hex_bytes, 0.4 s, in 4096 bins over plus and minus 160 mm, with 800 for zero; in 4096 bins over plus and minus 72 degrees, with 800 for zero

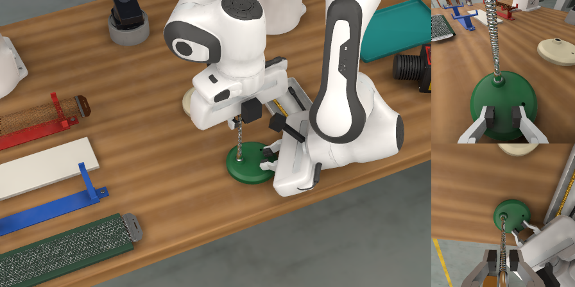R 28 1043 961, 0 100 0, 86 1 50, 16. L 88 1158 957, -87 47 18, 21 0 98, 22. Camera 1188, -1 76 65, 100 2 0

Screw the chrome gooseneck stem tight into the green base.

7FE80B7FF8008022C0CBC800801800800800800BA6
